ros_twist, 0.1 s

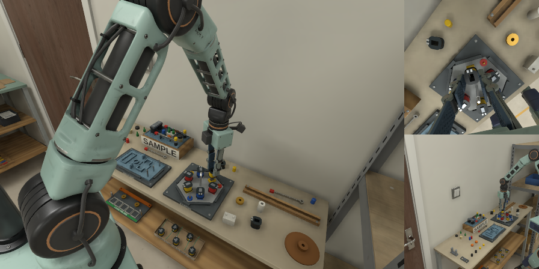R 472 109 930, 0 -1 -100, -17 -99 1, 29. Base. Camera 58 -297 1467, 54 63 -56, 78 -62 6

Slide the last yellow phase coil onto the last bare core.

twist: {linear: {x: 0.000, y: -0.001, z: -0.023}, angular: {x: 0.00, y: 0.00, z: 0.00}}
gripper: {position: 0.023}
cmd_vel: {linear: {x: 0.000, y: 0.000}, angular: {z: 0.00}}
